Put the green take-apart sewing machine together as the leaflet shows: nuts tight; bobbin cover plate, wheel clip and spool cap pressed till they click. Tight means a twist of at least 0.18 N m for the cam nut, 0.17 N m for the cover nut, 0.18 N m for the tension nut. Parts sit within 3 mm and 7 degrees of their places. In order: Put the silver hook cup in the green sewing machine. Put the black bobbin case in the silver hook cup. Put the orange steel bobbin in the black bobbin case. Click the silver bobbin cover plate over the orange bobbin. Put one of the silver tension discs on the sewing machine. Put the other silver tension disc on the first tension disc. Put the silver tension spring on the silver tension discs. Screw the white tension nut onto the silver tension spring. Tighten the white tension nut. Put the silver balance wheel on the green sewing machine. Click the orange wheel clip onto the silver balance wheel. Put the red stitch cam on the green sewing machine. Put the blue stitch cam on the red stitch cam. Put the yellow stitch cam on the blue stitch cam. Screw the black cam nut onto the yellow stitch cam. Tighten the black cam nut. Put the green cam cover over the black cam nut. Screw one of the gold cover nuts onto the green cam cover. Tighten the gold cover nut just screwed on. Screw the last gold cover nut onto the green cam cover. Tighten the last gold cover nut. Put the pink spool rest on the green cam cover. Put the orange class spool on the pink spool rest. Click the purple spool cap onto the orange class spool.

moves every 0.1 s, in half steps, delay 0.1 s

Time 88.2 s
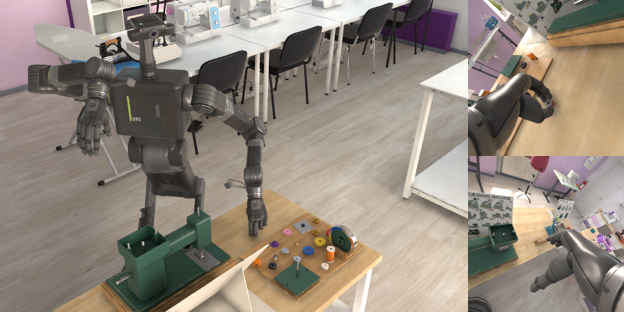C532 R398687574500600500484500401096t515488623i521606624m504606625r487607622l472604602e336662638 L517817620500600500492500600015t515469624i524439625m506439625r490460566l479461559e521757722

Lt500496499i500504499m500503499r500500499
Lt501491498i499507498m500506498r500499498l500500498
Lt501487496m500507497r500500497
Li499506498r500500497l501499497
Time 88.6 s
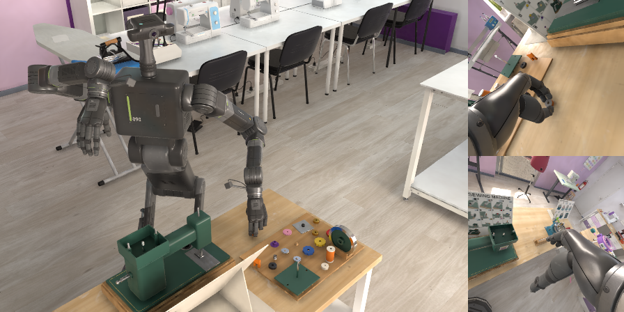C532 R397687574500600500484500401096t515488623i521606624m504606625r487607622l472604602e336662638 L517817620500600500492500600013t515468624i524441625m506440625r490459564l478461558e521757722

Lt501487496r500500497l501499498
Ll501499498
Lr500500497l500499498
Ll500500498
Lm499506498r500499497l500500498
L498494498
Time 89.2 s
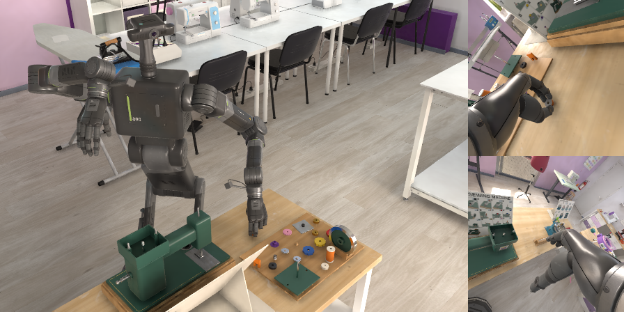C532 R398687574500600500484500401096t515488623i521606624m504606625r487607622l472604602e336662638 L517817620500600500492500600012t515467624i524441625m507440624r490460559l479459554e521757722

L498482498r500499498l500499498
L493466497
L480452491505502503500i499507498m500505498r499499499
L463444483509504507500
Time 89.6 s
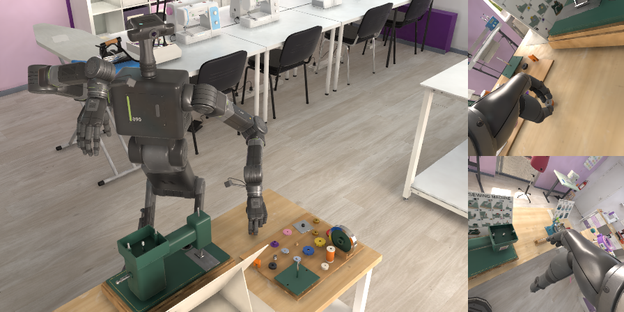C532 R398687574500600500484500401096t515488623i521606624m504606625r487607622l472604602e336662638 L517814620500600500491500600011t515467624i524441625m506441625r490459557l478459552e522756722

L444436478513506508500
L428432477516506510500
L416434479516506510500
L408442480515504508500
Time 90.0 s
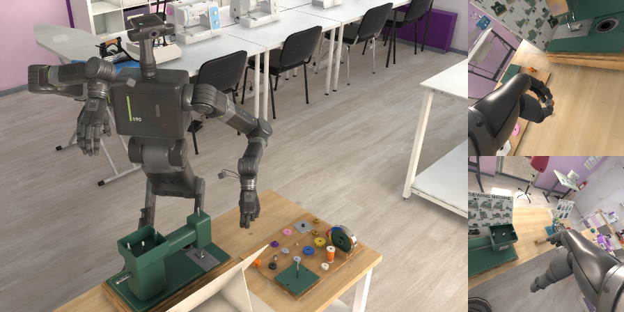C532 R398687574500600500484500401096t515488623i521606624m504606625r487607622l472604602e336662638 L507802617495600508495492600011t515467624i525441625m506441625r490458556l478458552e527756713

L398452479512500502500
L393464478509496495500
L393478474504490487500
L392490468499486482500
